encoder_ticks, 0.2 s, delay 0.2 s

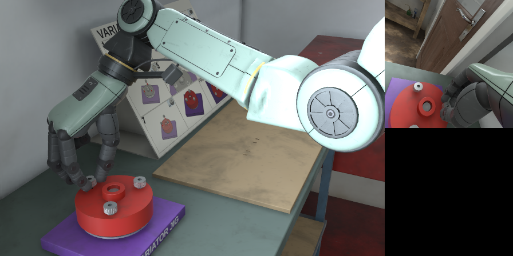R joints 13 30 74 36 -92 -70, 680 -11 896, 0 0 -100, 47 88 0, 10, tips 19 40 148, 30 68 149, 8 69 149, -13 51 68. Torso joints 704. Camera 238 451 1278, 44 -79 -43, -88 -48 0
2196,2385,2887,2454,1004,1249,10,19,40,148,30,68,149,8,69,149,-13,51,68,704

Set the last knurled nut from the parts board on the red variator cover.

2157,2271,3066,2295,1149,1644,0,20,57,143,29,60,146,8,62,146,-13,51,68,703
